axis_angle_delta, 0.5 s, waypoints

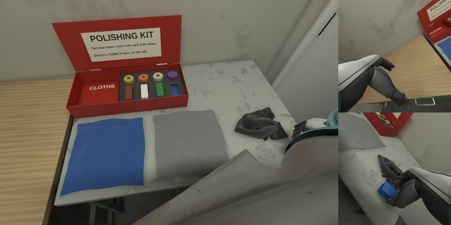R 87 -527 896, -9 1 -100, 98 -17 -9, 23, tips 15 27 124, 21 65 126, 4 66 126. L 334 458 1198, 0 0 -100, -100 0 0, 96, tips 15 12 123, 21 -106 124, 4 -106 125. Base. Head -31 54. Camera 117 -38 1391, 50 -30 -81, -52 -85 0

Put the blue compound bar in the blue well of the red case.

right position: 6.0 2.2 5.0; rotation: 0.03 -0.01 1.00 11.1; gripper: 0.9; thumb: 0.1 1.4 -0.4; index: 0.0 -1.0 -0.3; middle: 0.0 -0.4 -0.1
left position: 0.0 0.0 0.0
base: 0.0 0.0 0.0
head: 0.2 0.0
